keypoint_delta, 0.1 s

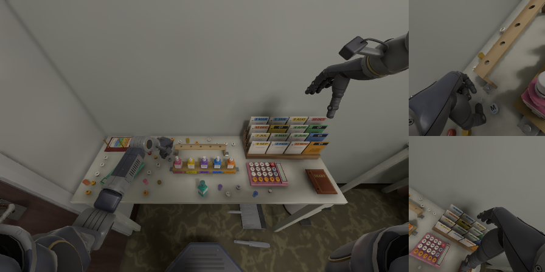R 342 259 371, 0 100 0, 0 0 100, 96, tips 15 -12 123, 21 106 124, 4 106 125, -13 107 122, -28 104 102. L -202 678 482, 0 100 0, -34 0 -94, 14, tips 17 -26 107, 17 -67 108, 6 -43 74, -10 -40 66, -22 -39 60. Base. Head 0 48. Camera 694, 0 74 67, 100 0 0

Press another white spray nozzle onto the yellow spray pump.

R500500500500500501500500501 L500514501503499506499499494t500496500i500504500m500500499r500500500l500500500 B500500500 E500500
